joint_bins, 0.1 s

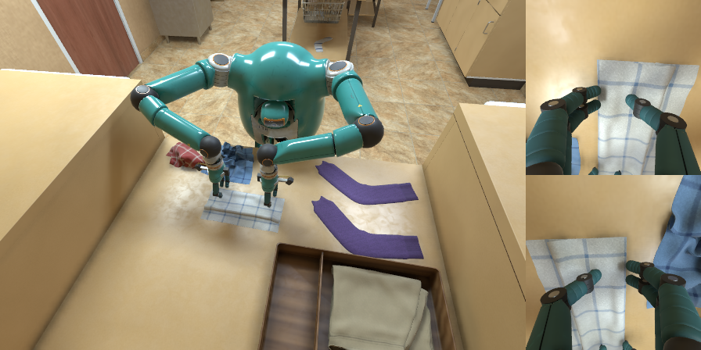R joints 97 61 -87 113 91 -75 -108, 430 -153 27, -1 0 -100, -100 0 1, 34, tips 0 -26 146, 12 25 147, -12 25 147. L joints 102 42 -87 102 -89 76 81, 438 41 27, 0 1 -100, 100 -1 0, 34, tips 0 26 146, 12 -25 146, -12 -26 147. Torso joints 458. Base. Camera 1015 179 878, -62 -17 -77, -21 98 -5

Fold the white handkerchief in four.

128 129 128 130 127 128 130 70 128 128 128 128 128 128 128 128 128 128 129 128 132 127 128 131 70 128 128 128 128 128 128 128 128 128 128 128 128 128
